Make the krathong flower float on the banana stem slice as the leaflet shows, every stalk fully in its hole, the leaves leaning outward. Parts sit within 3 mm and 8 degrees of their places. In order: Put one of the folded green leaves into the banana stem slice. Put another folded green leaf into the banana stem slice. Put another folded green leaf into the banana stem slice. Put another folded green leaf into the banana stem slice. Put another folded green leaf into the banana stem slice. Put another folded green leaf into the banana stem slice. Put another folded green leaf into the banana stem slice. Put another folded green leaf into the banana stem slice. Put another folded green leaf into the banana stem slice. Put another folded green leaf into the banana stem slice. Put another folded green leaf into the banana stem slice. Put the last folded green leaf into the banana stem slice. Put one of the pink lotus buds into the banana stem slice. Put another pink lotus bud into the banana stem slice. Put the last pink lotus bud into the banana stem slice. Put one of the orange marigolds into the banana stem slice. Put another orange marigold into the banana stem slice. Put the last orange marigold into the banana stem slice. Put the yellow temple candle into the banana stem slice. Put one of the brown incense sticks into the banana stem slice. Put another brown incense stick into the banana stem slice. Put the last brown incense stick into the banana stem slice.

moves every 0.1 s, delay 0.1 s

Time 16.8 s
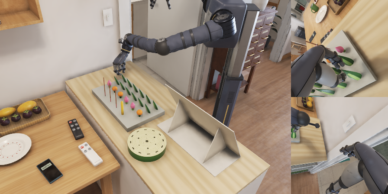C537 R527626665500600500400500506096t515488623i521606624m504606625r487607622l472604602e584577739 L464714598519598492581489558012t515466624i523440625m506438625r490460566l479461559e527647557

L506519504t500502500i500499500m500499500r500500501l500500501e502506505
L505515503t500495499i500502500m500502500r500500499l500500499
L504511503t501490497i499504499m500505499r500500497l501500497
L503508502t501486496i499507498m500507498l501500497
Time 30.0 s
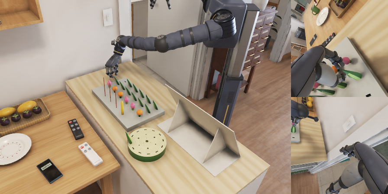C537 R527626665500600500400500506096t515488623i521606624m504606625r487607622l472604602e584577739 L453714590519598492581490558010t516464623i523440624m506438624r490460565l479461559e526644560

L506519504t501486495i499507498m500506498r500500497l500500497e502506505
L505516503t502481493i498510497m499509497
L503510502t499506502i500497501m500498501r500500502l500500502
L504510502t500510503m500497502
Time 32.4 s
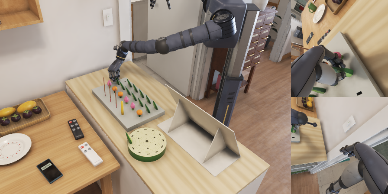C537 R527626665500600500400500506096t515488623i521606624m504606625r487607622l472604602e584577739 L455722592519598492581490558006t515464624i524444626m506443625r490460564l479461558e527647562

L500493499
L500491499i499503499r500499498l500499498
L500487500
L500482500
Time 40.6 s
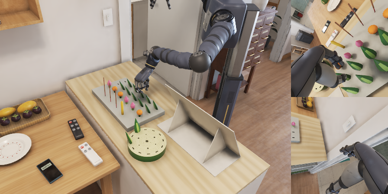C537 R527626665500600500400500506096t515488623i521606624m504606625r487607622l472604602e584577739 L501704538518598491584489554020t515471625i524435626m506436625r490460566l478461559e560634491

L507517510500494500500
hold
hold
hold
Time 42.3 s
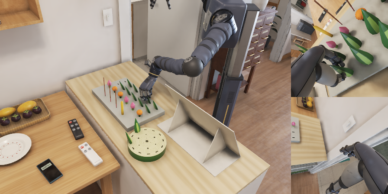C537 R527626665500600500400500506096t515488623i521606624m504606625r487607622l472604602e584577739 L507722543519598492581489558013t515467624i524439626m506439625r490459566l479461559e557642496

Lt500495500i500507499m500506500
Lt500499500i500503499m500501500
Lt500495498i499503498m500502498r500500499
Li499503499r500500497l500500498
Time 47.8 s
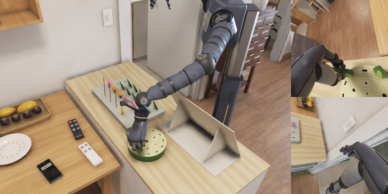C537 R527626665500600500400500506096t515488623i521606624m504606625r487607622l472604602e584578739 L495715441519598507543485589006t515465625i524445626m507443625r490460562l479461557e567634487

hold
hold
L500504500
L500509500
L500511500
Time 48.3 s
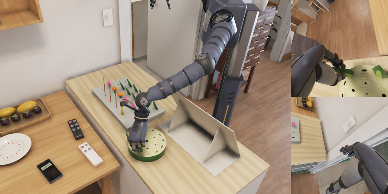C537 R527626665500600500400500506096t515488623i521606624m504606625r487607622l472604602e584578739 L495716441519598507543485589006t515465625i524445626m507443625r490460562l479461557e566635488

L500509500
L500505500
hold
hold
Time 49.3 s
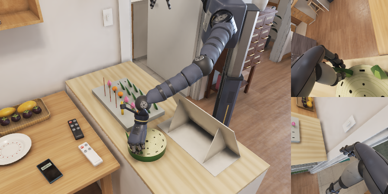C537 R527626665500600500400500506096t515488623i521606624m504606625r487607622l472604602e584578739 L495719441519598507543485589007t515466625i524445626m507443626r490460562l479461557e565636488

L500497500t500503500i500497500m500497500
L500492498t500504500i500496500m500495500
L499487496t500505500i500491500m500494500r500500501l500500501
L498482495t500503500i500493500r500500502l500500502
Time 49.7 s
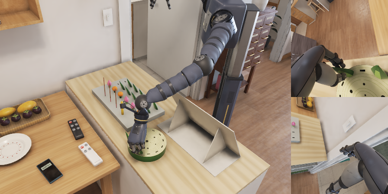C537 R527626665500600500400500506096t515488623i521606624m504606625r487607622l472604602e584578739 L495717441519598507543485589014t515469625i524441626m507439626r490460562l479461557e566635488

L497478495
L498471497t500499500r500500502
L498466503500501500500r500500502l500500501
L503471522500503500500
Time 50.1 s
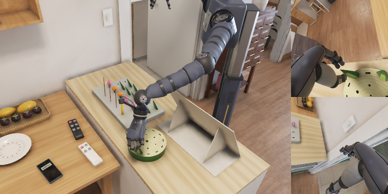C537 R527626665500600500400500506096t515488623i521606624m504606625r487607622l472604602e584578739 L494706439519598507543485589021t515471625i524435626m507436625r490460565l478461559e568630486

L507480543500506500500i500501500e526482486
L511489556499509500500i500501500
L513496561499510500500i500501500
L513501562500511499500i500500499
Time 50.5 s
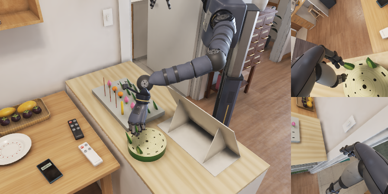C537 R527626665500600500400500506096t515488623i521606624m504606625r487607622l472604602e584578739 L497699457519598503552487584020t515470625i524436626m507436625r490460566l478461559e580624480

L512502562500511499500
L512502563499511499500
L513502563499511499500
L513501563500511499500
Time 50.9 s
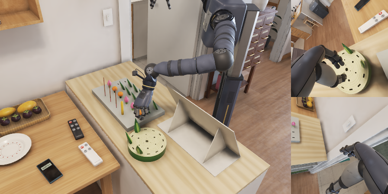C537 R527626665500600500400500506096t515488623i521606624m504606625r487607622l472604602e584578739 L502699484520598498565488575020t515470625i524436625m507436625r490460566l478461559e583624479

L513501563500511500500
L513504560500510500500e488504504
L513507555499509500500e483505506
L512510548499508499500
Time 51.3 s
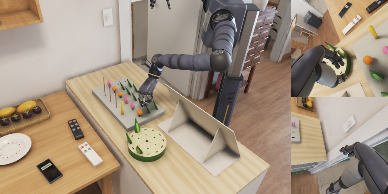C537 R527626665500600500400500506096t515488623i521606624m504606625r487607622l472604602e584577739 L508700510519598494576489564020t515470625i524436625m507436625r490460566l478461559e578626481

L511514540500506499500
L510518529
L509520518501501500500
L506513508500501500500
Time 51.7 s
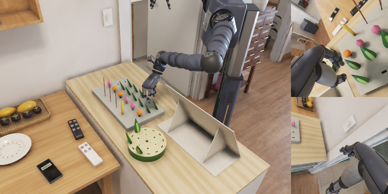C537 R527626665500600500400500506096t515488623i521606624m504606625r487607622l472604602e584577739 L512706525519598492580490559020t515470625i524436625m507436625r490460566l478461559e572631484

hold
L500500500
hold
L500501500t500497500i500503500m500503500
L502507501t500493498i499502500m499503499
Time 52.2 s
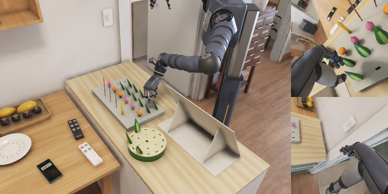C537 R527626665500600500400500506096t515488623i521606624m504606625r487607622l472604602e584577739 L513709526519598492581490558020t515470625i524436625m507436625r490460566l478461559e572631484

L504514502t500498500i500502500m500503500
L505519504t500494498i499502499m500503499
L506521505t501489497i499505499m500505498r500500497l501500498
L506520504t500501500i500501500m500500501r500500501l501500500
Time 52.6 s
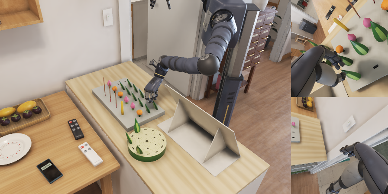C537 R527626665500600500400500506096t515488623i521606624m504606625r487607622l472604602e584577739 L515715527519598492581490558010t515465624i523439625m507440625r490460566l478461559e570634486

L505516503m500498501r500500501
L504511503501500500500t499509502i501498501
L502507502t500504501l500500501
L501504500
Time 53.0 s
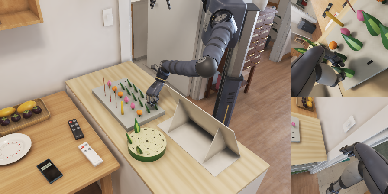C537 R527626665500600500400500506096t515488623i521606624m504606625r487607622l472604602e584577739 L517721528519598492581489558013t515467624i524439625m506439625r490460566l479461559e570637486

L501501500
hold
hold
Lt500495500i500505500m500504500
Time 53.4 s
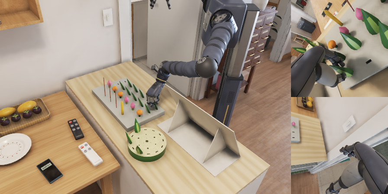C537 R527626665500600500400500506096t515488623i521606624m504606625r487607622l472604602e584577739 L517722529519598492581489558014t515468624i524439625m506439625r490460566l479461560e570637486

Lt500494500m500505500
Li500506500m500505500
Lt500499500i500506500
Lt500496499i499502499m500502499r500500499
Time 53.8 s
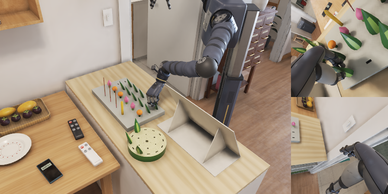C537 R527626665500600500400500506096t515488623i521606624m504606625r487607622l472604602e584577739 L517722529519598492581489558007t515465625i524443626m507442626r490460566l479461560e570637486

Lt501495498r500500498l500500498
L500500500t501494498r500500497
L500498500r500500497l500500497
L500495500t500496499i500503499
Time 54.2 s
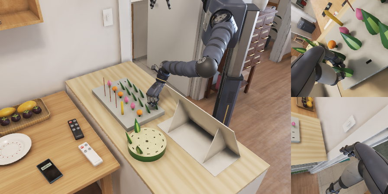C537 R527626665500600500400500506096t515488623i521606624m504606625r487607622l472604602e584577739 L517722529519598492581489558006t515464624i524443626m507442626r490460564l479461558e570637486

L500491500
L500489500r500499499
L500484500
L500478500
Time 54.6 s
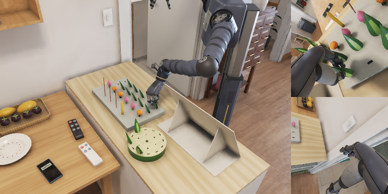C537 R527626665500600500400500506096t515488623i521606624m504606625r487607622l472604602e584577739 L517718528519598492581489558006t515464624i524443625m507442626r490459562l478461556e571635485

L500469500e504485495
L500461498
L497456490500497500500
L494457479500493500500
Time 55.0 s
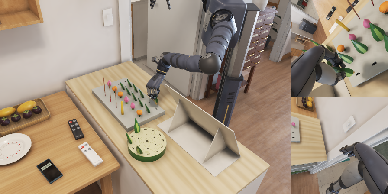C537 R527626665500600500400500506096t515488623i521606624m504606625r487607622l472604602e584577739 L517703528518598493580489559006t515464624i524443625m507442626r490459562l479461556e574628483

L489471461500484499500
L484487445501475499500
L482498437501470499500
L483503437501468500500
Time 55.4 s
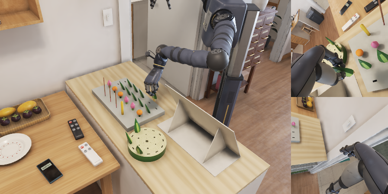C537 R527626665500600500400500506096t515488623i521606624m504606625r487607622l472604602e584577739 L512693510520598499561488578006t515464624i524443625m507442626r490459562l479461556e579624481

L486506437501468500500
L488506438501468500500
L492506438500467500500e492500503
L498506437500467501500
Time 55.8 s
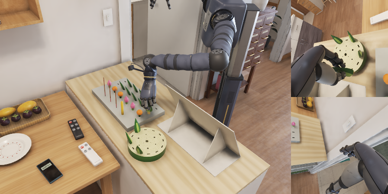C537 R527626665500600500400500506096t515488623i521606624m504606625r487607622l472604602e584577739 L506695483519598511518486597006t515464624i524443625m507442626r490459562l479461556e577625481

L509507438500468501500
L521509442500469501500
L526511448500471501500
L526514455500474501500
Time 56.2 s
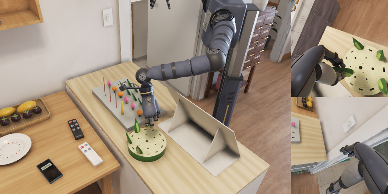C537 R527626665500600500400500506096t515488623i521606624m504606625r487607622l472604602e584577739 L511699458510598519471485594006t515464624i524443625m507442626r490459562l479461556e576626482

L520518465500481501500
L515521474499489500500
L508522485499495500500
L504520494
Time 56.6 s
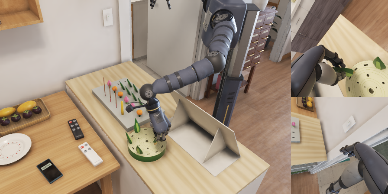C537 R527626665500600500400500506096t515488623i521606624m504606625r487607622l472604602e584577739 L519707444505598521449484585006t515464624i524443625m507442626r490459562l479461556e575630483

L501512499
hold
hold
L499502500501500498500
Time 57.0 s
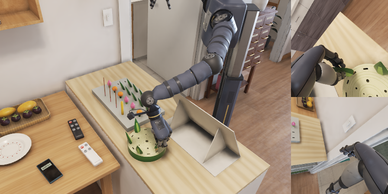C537 R527626665500600500400500506096t515488623i521606624m504606625r487607622l472604602e584577739 L519711443504598521449484584006t515464624i524443625m507442626r490459562l479461556e574631483

L497504499501501496500
L497505500
L500503500500500499500
L501502500
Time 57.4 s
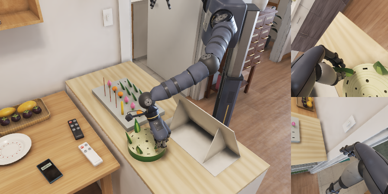C537 R527626665500600500400500506096t515488623i521606624m504606625r487607622l472604602e584577739 L518713443508597522449485585006t515464624i524443625m507442626r490459562l479461556e571633485

L502501500
L501502501
L501503500
L500504500
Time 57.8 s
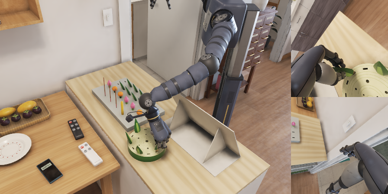C537 R527626665500600500400500506096t515488623i521606624m504606625r487607622l472604602e584577739 L519714443508597522449485585006t515464624i524443625m507442626r490459562l479461556e571633485

L500504500
hold
hold
hold
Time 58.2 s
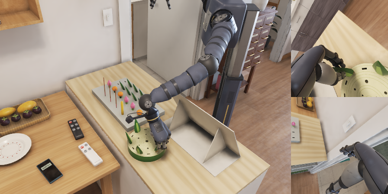C537 R527626665500600500400500506096t515488623i521606624m504606625r487607622l472604602e584577739 L519715443508597522449485585006t515464624i524443625m507442626r490459562l479461556e570634485

L500505500
L500509500
L500511501
L500509500
L500505500
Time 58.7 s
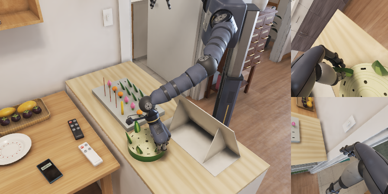C537 R527626665500600500400500506096t515488623i521606624m504606625r487607622l472604602e584577739 L519719443508597522449485585006t515464624i524443625m507442626r490459562l479461556e569636487

hold
hold
hold
L500500500t501497499i499501500
L500499500t500499500i500501500m500501500
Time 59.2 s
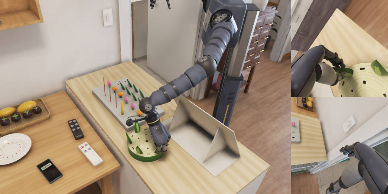C537 R527626665500600500400500506096t515488623i521606624m504606625r487607622l472604602e584577739 L519719443508597522449485585006t515464624i524444625m507442625r490459562l479461556e569636487

L500498500t500501500i500499500m500499500
L500496500t500502500i500498500m500498500
L501492498t500503500i500496500m500496500
L503487497t500504500i500495500m500495500e503490495
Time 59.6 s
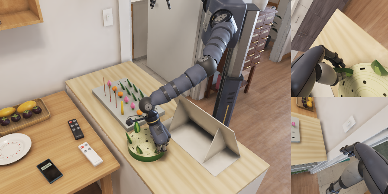C537 R527626665500600500400500506096t515488623i521606624m504606625r487607622l472604602e584577739 L519718443508597522449485585010t515466625i524442626m507441626r490459562l479461556e569635486

L504482496t500504500i500494500m500495500r500500502l500500501
L504477496i500496500l500500502
L503470498
L501465505500502500500r500500502l500500502
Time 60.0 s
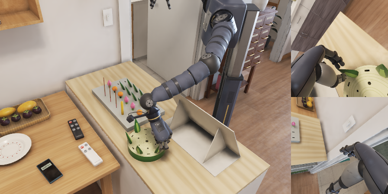C537 R527626665500600500400500506096t515488623i521606624m504606625r487607622l472604602e584578739 L520710441508597522449485585019t515470625i524436626m507436626r490459564l478461558e573629483

L494471525500506500500
L487482544500510500500l501500501
L482491557500516499500r500501501
L480496560500520499500
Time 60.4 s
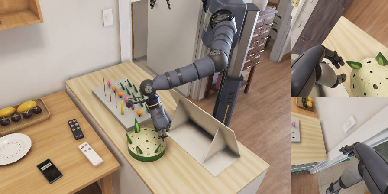C537 R527626665500600500400500506096t515488623i521606624m504606625r487607622l472604602e584577739 L517699454510597520458486590020t515470625i524436626m507435626r490459565l479461559e578626481

L479500562500522500500
L479501562500522500500
L480501561500523500500e483502507
L480501561500523500500
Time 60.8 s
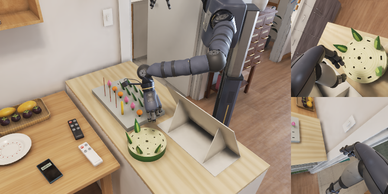C537 R527626665500600500400500506096t515488623i521606624m504606625r487607622l472604602e584577739 L508699480516598515489487599020t515470625i524436626m507435626r490460566l479461559e573627483

L479500562500523500500
L480501562500523500500
L480500562500522500500
L480500561500522500500e470505519
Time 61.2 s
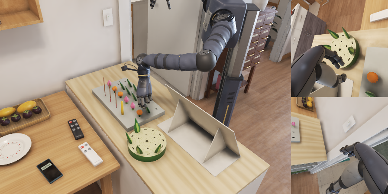C537 R527626665500600500400500506096t515488623i521606624m504606625r487607622l472604602e584577739 L500699506520598508523488596020t515470625i524436626m507435626r490460566l479461559e563630489

L480500561500523501500
L480500561500523501500
L480501562499522500500
L480501561499522501500
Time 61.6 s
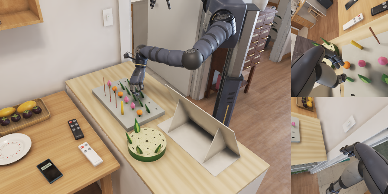C537 R527626665500600500400500506096t515488623i521606624m504606625r487607622l472604602e584577739 L491699532521598500554488583020t515470625i524436626m507435626r490460566l479461559e549633500

L482503559500521501500e473504530
L484505556500519501500e475503531
L488508550500514501500e478506531
L492513542500509500500
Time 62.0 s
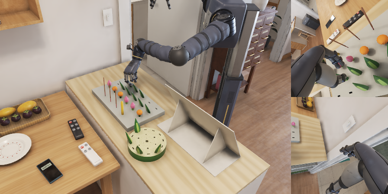C537 R527626665500600500400500506096t515488623i521606624m504606625r487607622l472604602e584577739 L483701557519598493576490564020t515470625i524436626m507435626r490460566l479461559e538636513

L497518530501505500500
L501520518
L503514508
hold
